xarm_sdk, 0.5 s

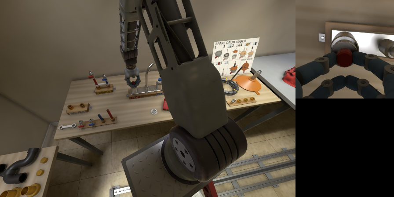R 737 -12 142, 0 0 -100, -19 -98 0, 17, tips 18 -16 147, 18 17 147, -18 6 143, -18 -5 143. Base. Head -28 54. Camera 199 156 721, 53 -27 -81, -46 -89 0
arm.set_servo_cartesian([736.6, -11.8, 141.7, 179.8, 0.0, -11.1])
arm.set_gripper_position(115)
arm.move_thumb(17.9, -16.4, 146.7)
arm.move_index(18.4, 16.7, 146.5)
arm.move_middle(-18.4, 5.8, 142.7)
arm.move_ring(-18.4, -5.4, 142.9)
base.move(0.0, 0.0, 0.0)
head.move(-27.6, 53.6)

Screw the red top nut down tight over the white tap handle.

arm.set_servo_cartesian([748.8, 1.4, 141.9, 179.8, 0.1, -70.0])
arm.set_gripper_position(16)
arm.move_thumb(18.5, -0.3, 139.6)
arm.move_index(18.4, -6.1, 136.6)
arm.move_middle(-18.4, -5.3, 137.0)
arm.move_ring(-18.4, 6.2, 137.1)
base.move(0.0, 0.1, 0.0)
head.move(-27.7, 53.6)
